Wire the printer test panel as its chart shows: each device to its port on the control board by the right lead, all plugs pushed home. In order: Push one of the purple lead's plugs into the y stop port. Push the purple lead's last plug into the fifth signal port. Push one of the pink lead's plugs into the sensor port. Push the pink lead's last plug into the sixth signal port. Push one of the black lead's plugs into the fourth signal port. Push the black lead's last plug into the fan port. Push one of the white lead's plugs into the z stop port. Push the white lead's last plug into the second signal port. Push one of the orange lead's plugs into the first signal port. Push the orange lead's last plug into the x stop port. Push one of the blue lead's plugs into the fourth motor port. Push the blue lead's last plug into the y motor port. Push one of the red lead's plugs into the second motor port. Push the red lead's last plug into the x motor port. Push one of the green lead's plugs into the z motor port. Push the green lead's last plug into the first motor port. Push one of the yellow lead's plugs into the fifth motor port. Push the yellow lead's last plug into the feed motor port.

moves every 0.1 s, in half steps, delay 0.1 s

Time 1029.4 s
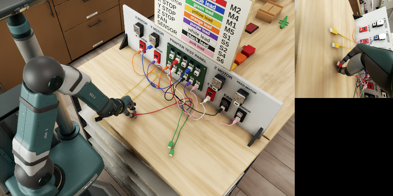C551 R481748427546589495512499599006t512530625i516556624m506545565e432622368

R508508510507534531500
R508508508509536531500i500502500
R510508508510538528500m500499501
R510508506512538526500m500499501
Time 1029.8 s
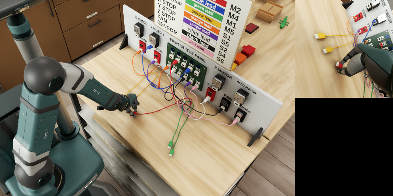C551 R482748428526596491533500595006t512529625i516556624m506545566e433622367

R510510506513538524500
R507510505515540523500t506507499m500500501
R507510505517540523500
R509510502519540520500i500498500
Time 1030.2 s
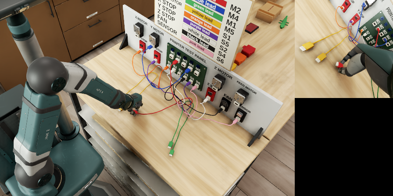C551 R483748429504600497560500580005t511531624i516559624m506544567e434623368

R509510502520540518500
R508510500522540518500
R508512500522540518500
R508512498524538515500
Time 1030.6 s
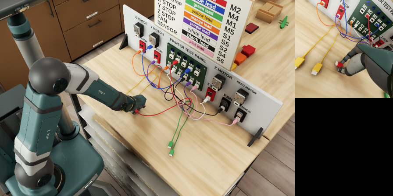C551 R484748430491599512580500560005t513532624i516560625m506544568e435623368

R508512498525538513500
R508514498529538512500t503505499i500496499
R508514498531536512500
R507516496531534510500
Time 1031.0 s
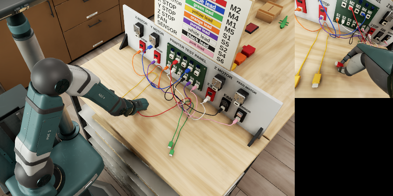C551 R485748431487595530592500540005t513532624i516560625m506544568e437624367

R507516496533532509500
R509518496536530506500
R509518496538530504500
R511518494538528504500
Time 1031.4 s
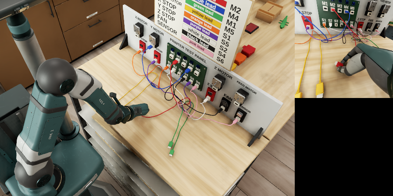C551 R487748431492582557599500515004t516533624i516560625m506544568e439625369

R511518494539524502500
R511518494539522500500
R511518494541520499500
R511518495541518499500
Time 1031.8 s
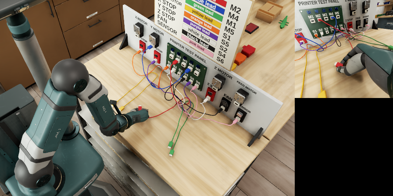C551 R489749431502562578600499498005t518531625i516558625m506544568e446631375

R509516496538514498500
R509516496528510498500
R507514496518506498500
R503510497508504500500
